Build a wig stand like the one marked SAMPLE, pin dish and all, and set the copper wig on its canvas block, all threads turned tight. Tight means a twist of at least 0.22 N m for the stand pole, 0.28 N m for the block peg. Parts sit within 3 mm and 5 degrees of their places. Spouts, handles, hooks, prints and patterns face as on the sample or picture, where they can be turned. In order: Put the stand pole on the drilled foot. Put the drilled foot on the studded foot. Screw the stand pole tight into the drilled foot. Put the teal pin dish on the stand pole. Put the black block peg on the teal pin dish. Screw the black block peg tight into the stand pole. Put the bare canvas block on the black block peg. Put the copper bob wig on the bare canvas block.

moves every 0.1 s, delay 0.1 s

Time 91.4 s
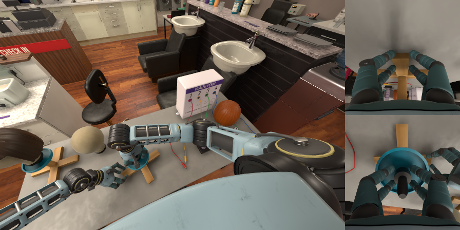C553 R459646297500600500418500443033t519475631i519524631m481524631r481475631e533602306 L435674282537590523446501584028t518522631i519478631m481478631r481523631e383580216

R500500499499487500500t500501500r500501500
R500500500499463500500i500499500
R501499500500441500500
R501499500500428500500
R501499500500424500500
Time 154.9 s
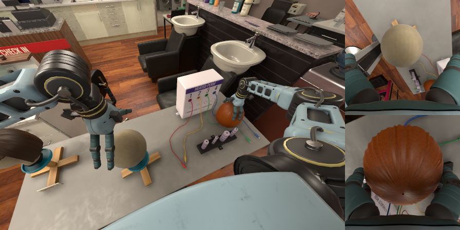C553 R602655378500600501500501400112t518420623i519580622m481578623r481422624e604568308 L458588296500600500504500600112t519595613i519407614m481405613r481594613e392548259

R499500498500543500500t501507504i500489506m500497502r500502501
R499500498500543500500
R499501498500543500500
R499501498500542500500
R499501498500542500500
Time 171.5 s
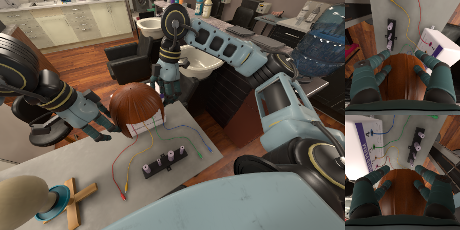C553 R494579332481597485563500422050t518467631i519533631m481534631r481467631e574553328 L453579300519597515437501578050t519533631i519467631m481467632r481534631e386552249

Lr500492499 B497509502
B498507502
Rm500490498 B499506502
Lm500503499 B499505501
B499504501
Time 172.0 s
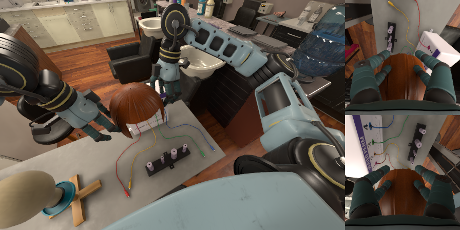C553 R494579332481597485563500422050t518467631i519533631m481533631r481466631e574553328 L453579300519597515437501578050t519533631i519467631m481467632r481533632e386552249

Lr500492498
Rr500506499
Rm500490499 B499501500
B499503500
B498505501
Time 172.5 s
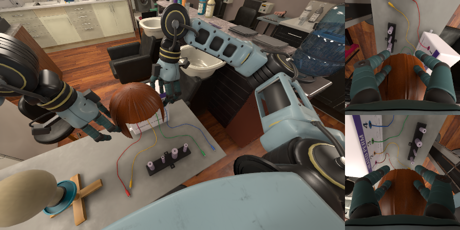C553 R494579331481597485563500422050t518467631i519533631m481533631r481467631e574553327 L453579300519597514437501578050t519533631i519467631m481467631r481533631e385552248

B498507501
B498508502
Rr500506500 Lm500504500 B498509502
B497510502
B497510502
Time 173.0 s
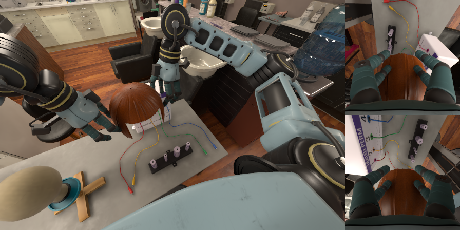C553 R494579331481597485563500422050t518467631i519533631m481534631r481467631e574553327 L453579300519597514437501578050t519533631i519467631m481467631r481533631e386552248

B497510502
Rm500489499 B497510503
B497510503
Rr500506499 Lr500491499 B498510502
Rm500489499 B498509502
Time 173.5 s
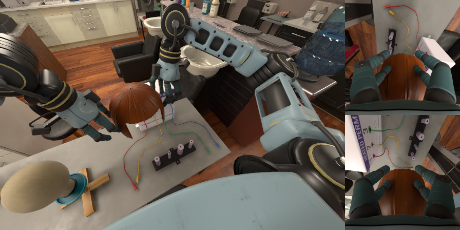C553 R494579332481597485563500422050t518467631i519533631m481533631r481467631e574553328 L453579300519597515437501578050t519533631i519467631m481467631r481533631e386552249

B498507502
B498506502
B499505501
hold
B500501500
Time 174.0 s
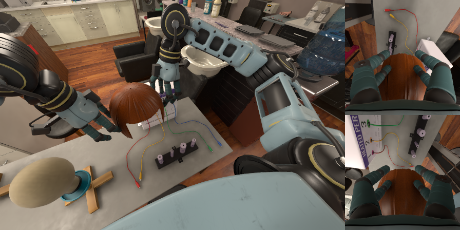C553 R494579332481597485563500422050t518467631i519533631m481533631r481467631e574553328 L453579300519597515437501578050t519533631i519467631m481467631r481533631e386552249

B499501500
Lr500491500 B499502500
Lm500505500 B499504501
B499505501
Rm500488499 Lr500491499 B498507502
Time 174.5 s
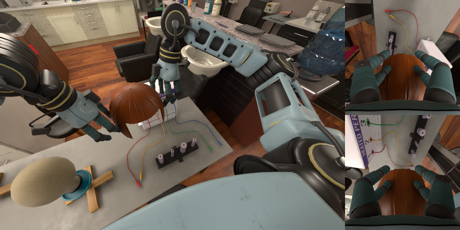C553 R494579331481597485563500422050t518467631i519533631m481533631r481467631e574553327 L453579300519597515437500578050t519533631i519467631m481467631r481533632e385552248

B498508502
B498509502
B497509502
Rm500489498r500507499 B497510502
Lr500490498 B497511502
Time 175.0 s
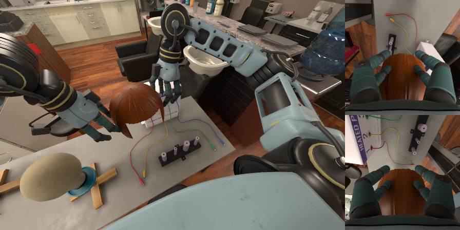C553 R494579331482597485563500422050t518467631i519533631m481533632r481467631e574553327 L453579300519597515437501578050t519533631i519467631m481467631r481533632e386552248

B497511502
B497510502
B498509502
B498508502
Lm500504499 B498507502
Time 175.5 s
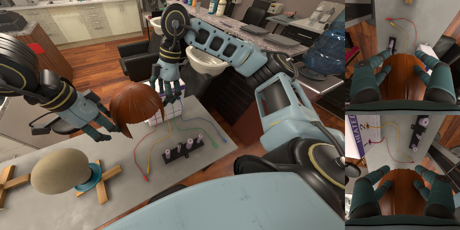C553 R494579332482597485563500422050t518467631i519533631m481533631r481467631e575553328 L453579300519597515437501578050t519533631i519467631m481467631r481533631e386552249

Rm500489498 B498506502
B499504501
Lm500505499 B499503500
Lr500491498
hold
